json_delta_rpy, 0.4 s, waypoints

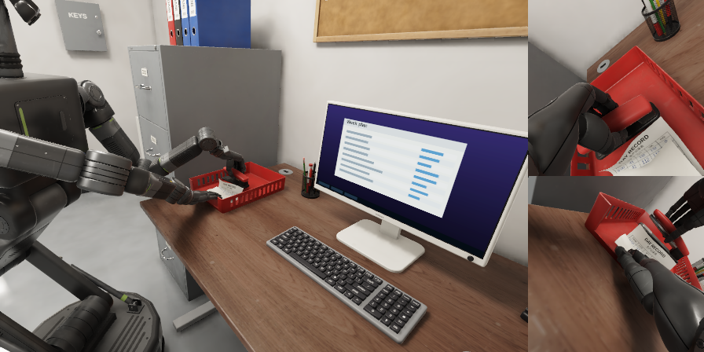R 391 272 701, 8 21 -97, 34 92 22, 29, tips 56 104 75, 27 143 97, 4 153 102, -18 145 97, -40 123 85. L 510 418 810, 7 9 -99, -66 -74 -11, 16, tips 16 -30 123, 21 -63 125, 4 -59 125, -13 -59 121, -28 -65 109. Camera 749 -667 1285, -10 91 -39, 99 12 2

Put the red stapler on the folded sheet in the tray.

{"right": {"position": {"x": -0.3, "y": 0.1, "z": -0.5}, "rotation": {"roll": -0.1, "pitch": 0.1, "yaw": 0.0}, "grip": 0.30, "thumb": {"thumb_x": 0.0, "thumb_y": 0.1, "thumb_z": 0.0}, "index": {"index_x": -0.1, "index_y": -0.2, "index_z": -0.5}, "middle": {"middle_x": 0.2, "middle_y": -0.6, "middle_z": 0.7}, "ring": {"ring_x": 0.2, "ring_y": 0.0, "ring_z": 0.2}, "little": {"little_x": -0.1, "little_y": -0.2, "little_z": 0.3}}, "left": {"position": {"x": -20.3, "y": -23.7, "z": -1.3}, "rotation": {"roll": -0.1, "pitch": 0.1, "yaw": 0.2}, "grip": 0.01, "thumb": {"thumb_x": -0.8, "thumb_y": -23.0, "thumb_z": -8.0}, "index": {"index_x": -0.4, "index_y": 13.1, "index_z": -4.1}, "middle": {"middle_x": 0.4, "middle_y": 6.8, "middle_z": -2.9}, "ring": {"ring_x": 0.2, "ring_y": 1.9, "ring_z": -0.8}, "little": {"little_x": 0.3, "little_y": 2.0, "little_z": -0.4}}}
